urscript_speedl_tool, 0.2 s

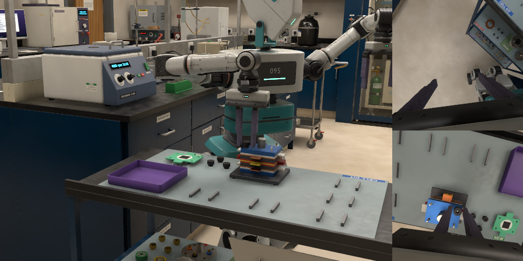R 163 397 1448, 0 100 0, -93 0 36, 33. L 715 265 1842, 0 100 0, -92 0 -40, 128. Base. Camera 521, 0 24 97, 100 -1 0

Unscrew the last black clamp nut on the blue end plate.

speedl(in_tool([0.000, 0.000, 0.000, 0.01, 0.00, 2.23]), a=5) # right
rq_move(189) # right
speedl(in_tool([0.000, 0.000, 0.000, 0.00, 0.00, 0.00]), a=5) # left
rq_move(0) # left
set_base([0.000, 0.000, 0.00])
